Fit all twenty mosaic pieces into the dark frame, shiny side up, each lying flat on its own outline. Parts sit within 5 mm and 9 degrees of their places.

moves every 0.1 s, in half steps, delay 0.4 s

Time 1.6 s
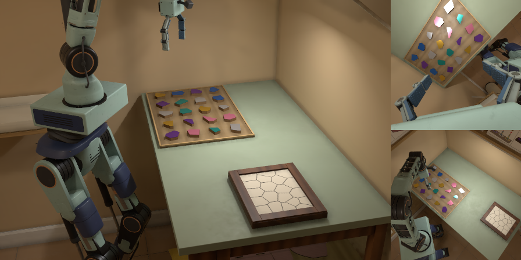C529 R478650707501600501463501407138e428548641

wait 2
R501500498 B500500502
R504500497500502500500 B501499503
R504500497 B501499505
R506500497500502500500 B502499506
R506500497500504500500 B502499508
R507500495500504500500 B502498509
R508500493500504500500 B502497510
R509500491500504500500 B503497512
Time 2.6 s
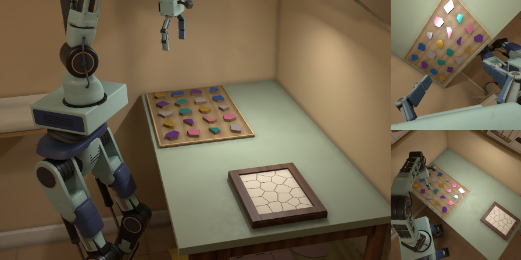C529 R478650707501600501463501407138e428548641

R512500490500506500500 B503497514
R514500491500506500500 B503497515
R514500491500506500500 B503497515
R514500491500508500500 B504497517
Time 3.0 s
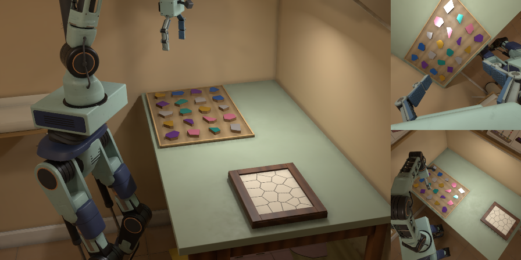C529 R478649706501600501463501407138e429548640

R514500489500508500500 B505497518
R514500489500508500500 B505496519
R515500488500508500500 B505496520
R516500486500508500500 B505496522
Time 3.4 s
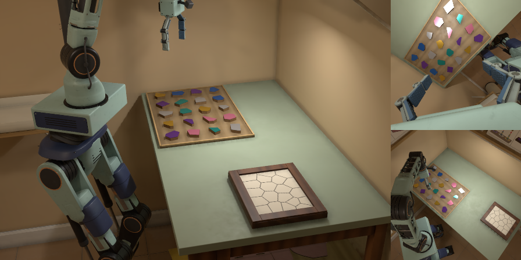C529 R479649707500600501462501407138e430549640

R518500487500508500500 B505496522
R518500487500508500500 B505495522
R518500487500510500500 B505495523
R518500487500510500500 B505495523
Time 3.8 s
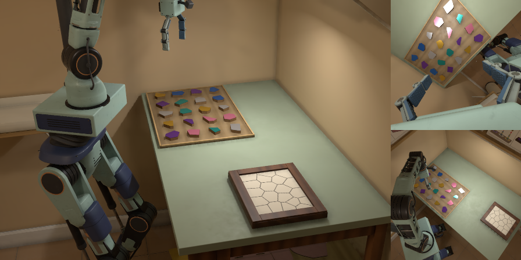C529 R478649707500600501463501407138e431549639

R521500486498510499500 B505495524
R522500484498510499500 B506495525
R519500485501510498500 B506495524
R518500487500510500500 B506495524
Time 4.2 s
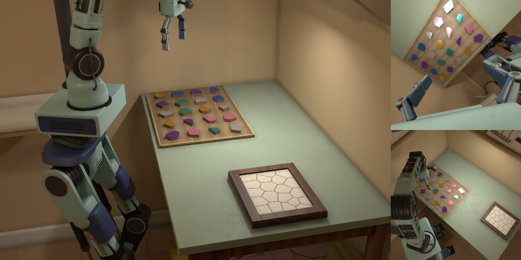C529 R478649707500600501463501407138e432549638

R519500485500508500500 B505495524
R521500486500508500500 B505495525
R519500485500510500500 B506496525
R519500485500510500500 B506496524
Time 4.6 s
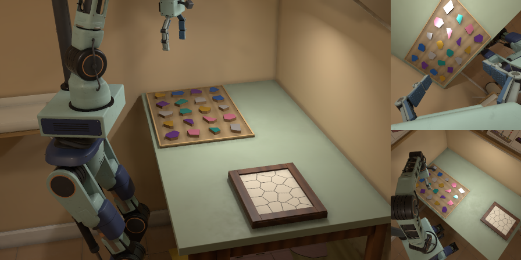C529 R478649706500600500462501407138e434549637

R521502486500510500500 B506495523
R518500487500510500500 B505495523
R516500486500510500500 B505495523
R517500489500508500500 B505496522
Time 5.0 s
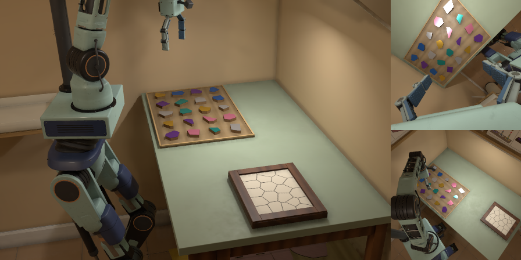C529 R479650707500600500463501407138e435549636

R518500487500508500500 B505496521
R518500487500508500500 B505496521
R514500489500508500500 B504496520
R514500489500508500500 B504496518
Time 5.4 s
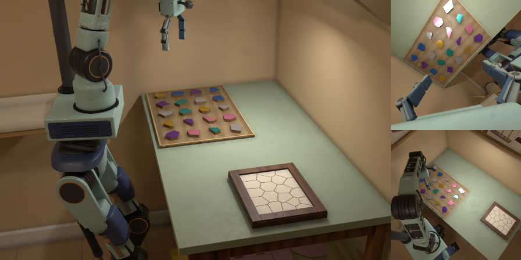C529 R478650706500600501463501407138e437549635

R512500490500506500500 B504496517
R513500489500506500500 B504497517
R512500490500506500500 B504497515
R511500492498506499500 B503497514
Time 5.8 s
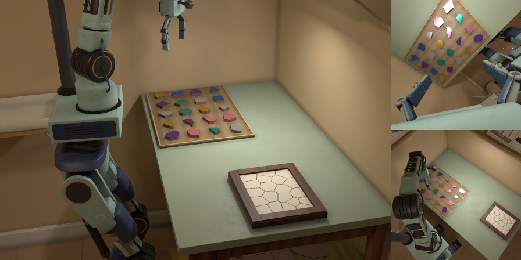C529 R478650707500600501462501407138e438549635

R511500492498504499500 B503497512
R507500495501504498500 B502498511
R507500495501504498500 B502498510
R507500495500504500500 B502498509
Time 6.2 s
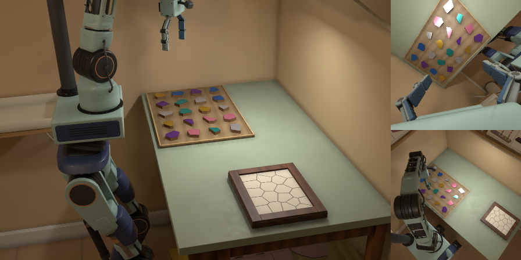C529 R478650706500600500462500407138e439548634

R506500497 B502499507
R505500498500502500500 B501499505
B501499503
R501498498 B501500502
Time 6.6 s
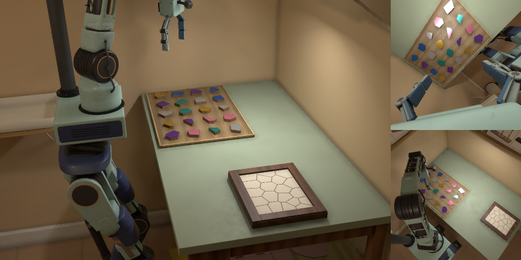C529 R478650706501600501463501407138e439548634

hold
hold
hold
hold
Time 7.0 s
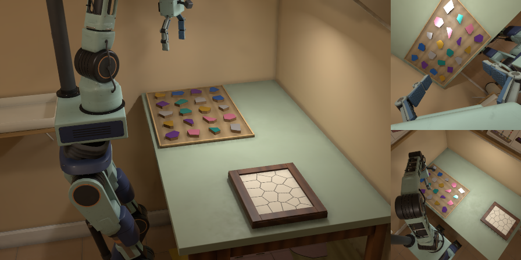C529 R478649706501600501463501407138e440548634

hold
R509504487500498500500
R520508470500494500500
R539514442500490500500
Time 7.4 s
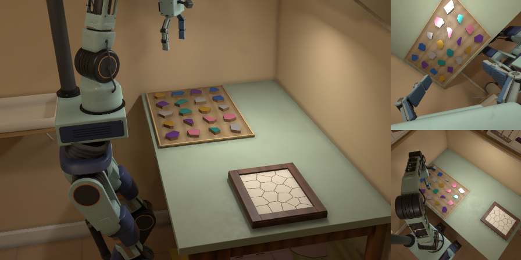C529 R478649707501600501463501407138e440548634

R556520418500486500500
R567526402500482500500
R569526398500482500500
R570528395500482500500
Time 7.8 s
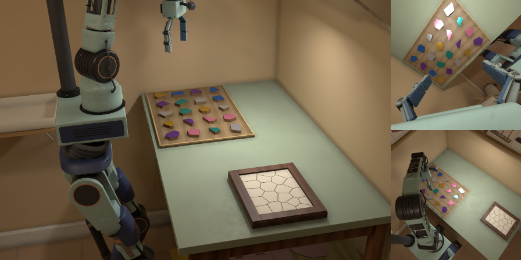C529 R481651702501600501466501406138e439548632

R572526395498482499500
R573528394498480499500
R569528396498480499500
R570528395498482499500
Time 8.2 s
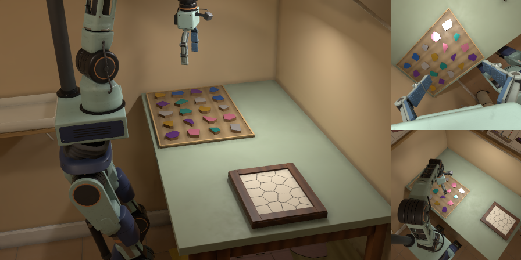C529 R498657678500600501480501402138e440547625

R570528395498482499500
R573528394498482499500
R571526397498482499500
R571526397498480499500
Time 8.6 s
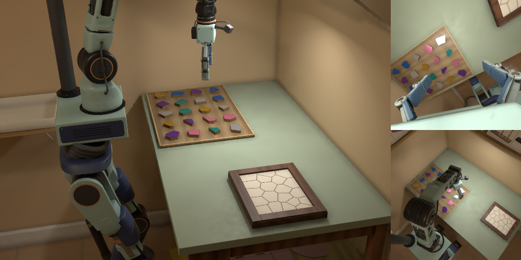C529 R514663655500600501495501400138e446548622

R573528394498480499500
R572528395498482499500
R572528395499482497500
R569528396499482497500
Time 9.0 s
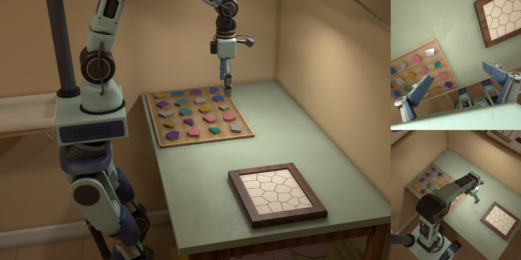C529 R530669632500600501509501400138e457551619

R569528396498482499500
R572528395498482499500
R575528395499482497500
R572528395499482497500
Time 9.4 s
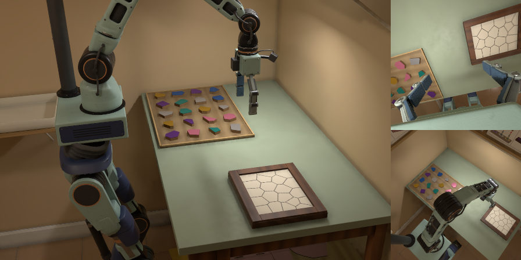C529 R545675609500600501523501403138e471558612

R570528399499482497500
R561524412498484499500
R548518433498486499500
R534512457499490497500
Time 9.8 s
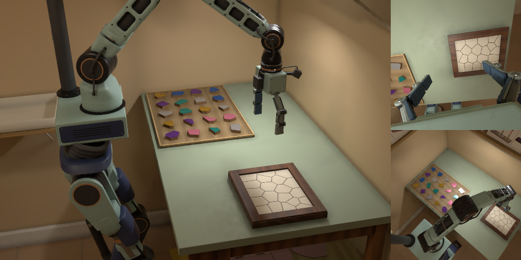C529 R561681586500600500537501407138e485570601

R521508473
R511504488
R504500497
hold
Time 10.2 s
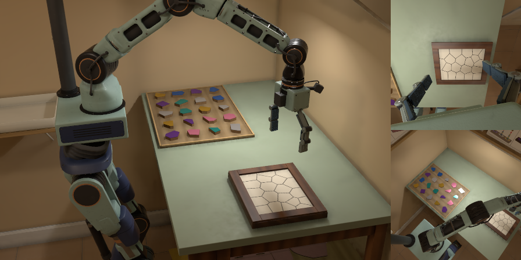C529 R572686570499600500546501411138e494582592

hold
R493502514500494500460
R484506530500486500460
R470510559500474500460
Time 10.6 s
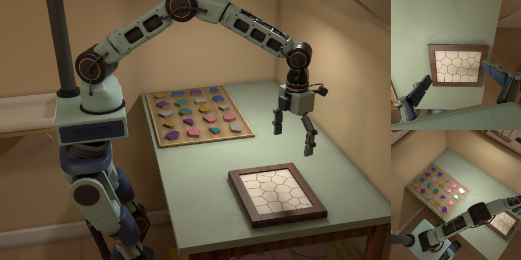C529 R573686569500600500546500411138e495584591

R455516583500462500460
R448520597500456500460
R443520601500454500460
R442520603500452500460
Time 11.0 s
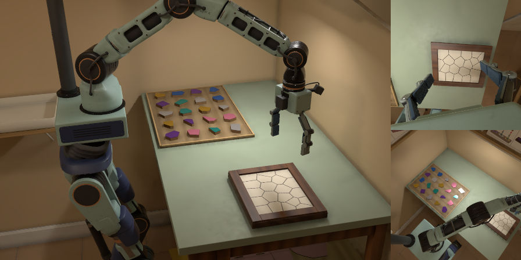C529 R569687575500600500556500417116e492580594

R442522607502450501473
R441522605502452501500
R443522606502452501500
R443522606500452500500
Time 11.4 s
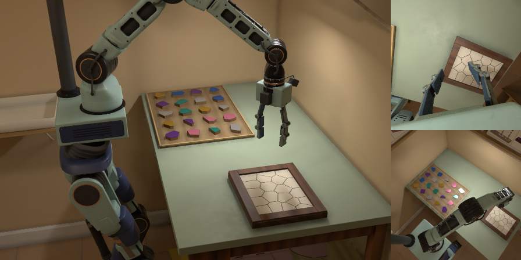C529 R557692597501600500581499441058e486570601

R444522604499454502500
R444524604499452502500
R442526603502452501500
R441528605502452501500
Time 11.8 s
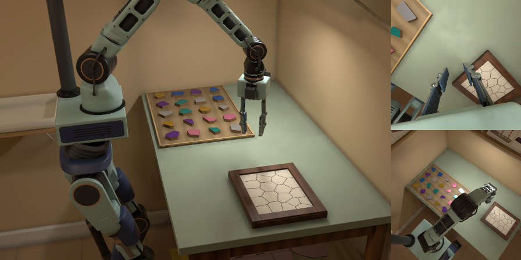C529 R545697620501600500597499474046e482566608

R442528603500454500500
R443532606500452500500
R446536600502454501500
R450536587502460501500
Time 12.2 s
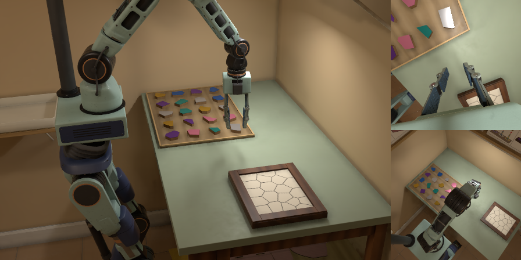C529 R532703643501600500599499510046e481566617

R462534568500468500500
R473530547500478500500
R485524528503488499500
R494512511
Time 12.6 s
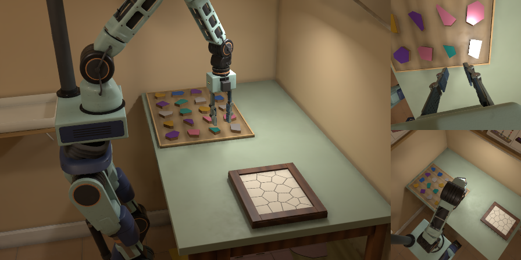C529 R520710665501600500590499543046e483569629

R499504502500498500500
hold
hold
R502516501502502501496
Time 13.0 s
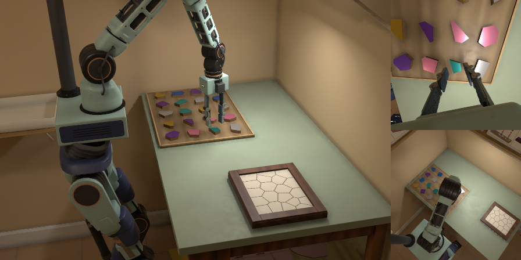C529 R516715672501600501585499553046e484572634

R502530501502502501491
R503532499
R500520500
R499512502
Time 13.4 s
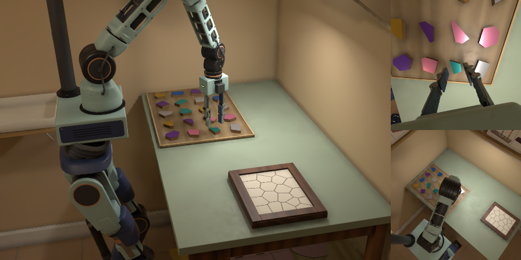C529 R517716672501600501585499553046e485573635

hold
hold
R501500498500500500489
hold
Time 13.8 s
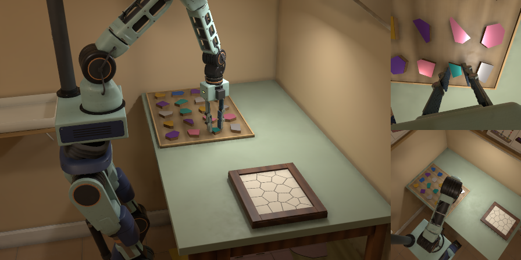C529 R517722672501600501585499552037e488577636

R500500500
hold
R500496500
R500482500500500500495
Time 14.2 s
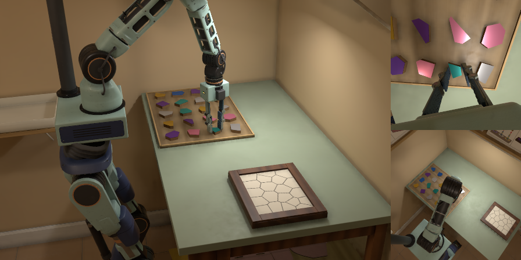C529 R517722672501600501585499552030e488577636

R501468498500502500500
R506460489500510500500
R514460473499520502500
R527464448499540502500
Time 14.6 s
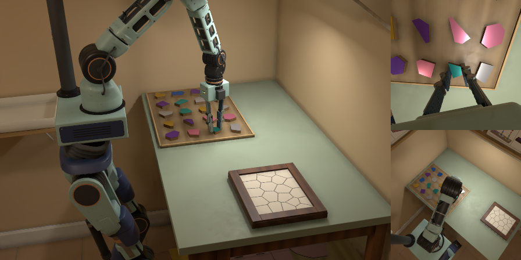C529 R517720672501600501585499552029e487576636

R538470427500560500500
R544480415502570501500
R548486408500574500500
R549490406499576502500
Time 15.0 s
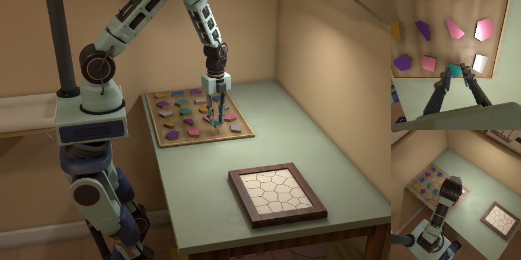C529 R520712666501600500593499537029e483570630

R548494408499576502500
R549498406498576499500
R549500406498576499500
R549500406498576499500
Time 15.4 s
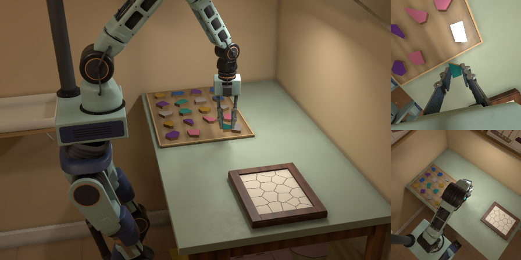C529 R530708646500600501599500483029e483568622

R549502406500576500500
R549502406500576500500
R549500406498576499500
R548500408498574499500
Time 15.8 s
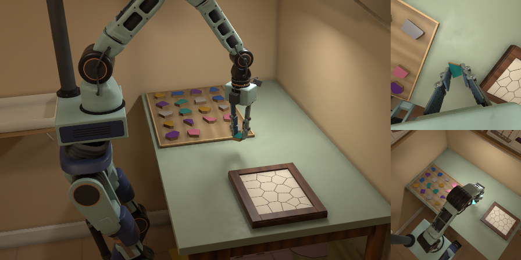C529 R541708626500600501573500431029e486570616

R549500406498576499500
R549502406500576500500
R549502406500576500500
R549502406498576499500
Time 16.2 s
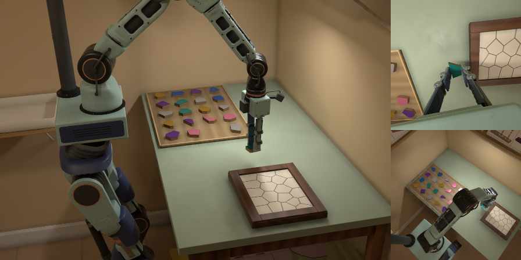C529 R552708605500600501523501403029e491575611

R549500406499576497500
R549502406499578497500
R549504406498576499500
R550506407498576499500
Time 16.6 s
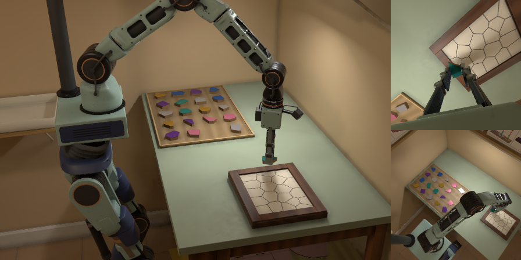C529 R562708585500600501466501406029e497583605

R550508409498574499500
R541512420499564497500
R532514438499550497500
R524514458499534497500
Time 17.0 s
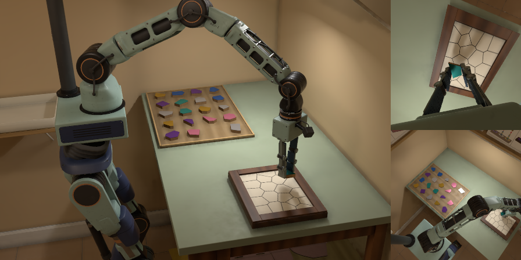C529 R573708564500600501420500440029e504597598

R516516474501522498500
R506510488
R502502496498502499500
hold
